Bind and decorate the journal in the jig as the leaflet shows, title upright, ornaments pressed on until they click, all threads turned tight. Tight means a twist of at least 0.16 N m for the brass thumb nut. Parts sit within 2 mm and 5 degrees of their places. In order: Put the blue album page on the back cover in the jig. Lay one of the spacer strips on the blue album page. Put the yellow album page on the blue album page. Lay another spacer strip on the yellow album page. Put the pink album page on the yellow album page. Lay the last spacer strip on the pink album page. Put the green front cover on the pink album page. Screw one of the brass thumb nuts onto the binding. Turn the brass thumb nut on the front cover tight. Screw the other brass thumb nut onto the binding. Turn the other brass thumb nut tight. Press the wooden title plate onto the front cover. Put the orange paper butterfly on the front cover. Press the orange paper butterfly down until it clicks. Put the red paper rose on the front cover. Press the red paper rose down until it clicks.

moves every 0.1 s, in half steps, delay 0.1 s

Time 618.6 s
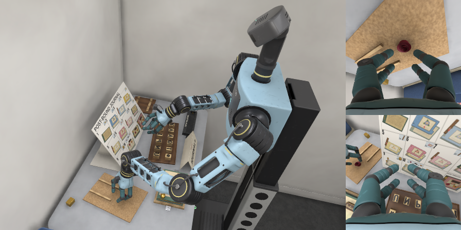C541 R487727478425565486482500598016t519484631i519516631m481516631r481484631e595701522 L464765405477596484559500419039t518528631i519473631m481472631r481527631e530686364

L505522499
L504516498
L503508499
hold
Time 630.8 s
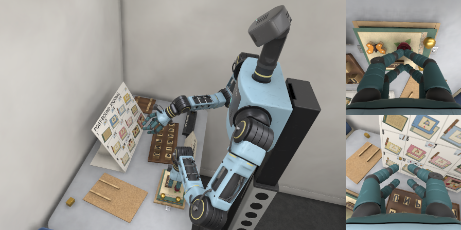C541 R488727478425565486482500598016t519484631i519516631m481516631r481484631e595701522 L525760419492600502483500401000t518508631i519495631m481497630r481509631e546688346

L501522498
L501524498
hold
L501524498
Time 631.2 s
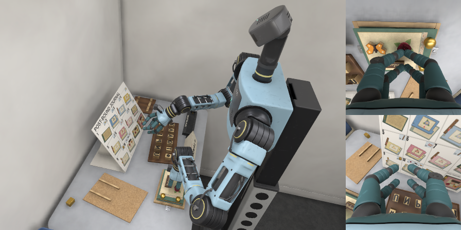C541 R488727478425565486482500598016t519484631i519516631m481516631r481484631e595701522 L525760419492600501483500401000t518508630i519495630m481497630r481509631e546688346

hold
hold
Rt500488500i500512500m500512500r500488500 L501514498t500497499i500505498m500504498r500496498
Rt500478500i500522500m500522500r500478500 L502504497t500510501i500490501m500489501r500509500
L502488497503500506500t500524502i500473502m500472502r500524501
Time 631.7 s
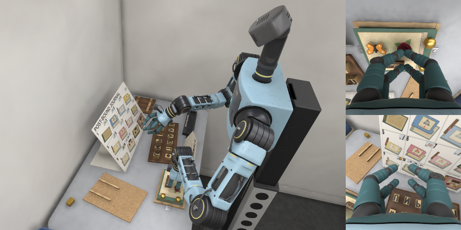C541 R488727478425565486482500598026t519478631i519521632m481521631r481479632e595701522 L525760419493600501483500401000t518508630i519495630m481496631r481509631e546689346

L502474497506500510500t500528501i500467501m500467500r500528500
L504464498512500516500t500521500i500473500
L505470499516500521500i500486498
L505480499519498523500i500494499
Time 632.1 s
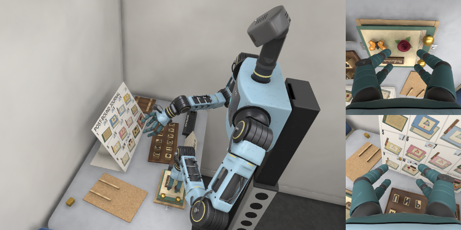C541 R487727478425565486482500598059t519462631i519537631m481537631r481463631e595701522 L525757419487599505483503401055t518536631i519465632m481466631r481535631e547687343

L503486499521498524500r500502500e519478463
L504490498523498525500m500499500
L504490498522500526500
L504490498522500526500
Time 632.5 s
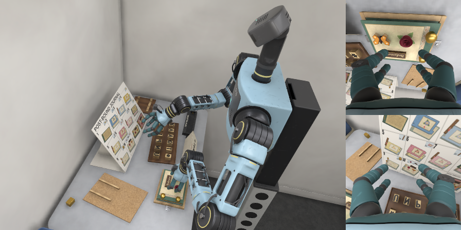C541 R487727478425565486482500598060t519462631i519538631m481538631r481462631e595701522 L525754419473595518483513402060t518538631i519462631m481462631r481538631e550684337

L504488498524500527500
L504486498525498526500
L505486499525498526500
L504480500524498523500
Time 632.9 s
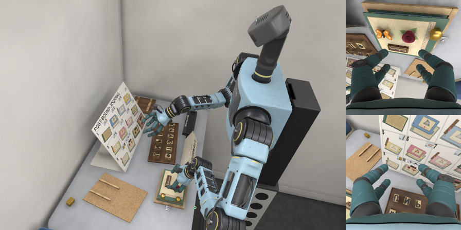C541 R487727478425565486482500598060t519462631i519538631m481538631r481462631e595701522 L525752419458586530481524405060t518538631i519462631m481462631r481538631e556680331

L504476500520498521500
L503470499517496514500
L503468499511494509500
L502472501506496501500
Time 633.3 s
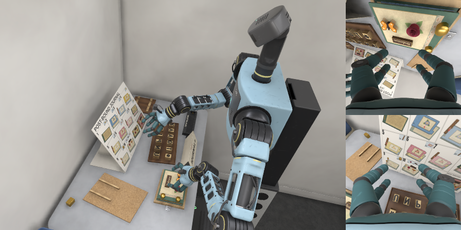C541 R487727478425565486482500598060t519462631i519538631m481538631r481462631e595701522 L525747419449577539479533408060t518538631i519462631m481462631r481538631e560677327

L502478501501496498500
hold
L503494499
hold
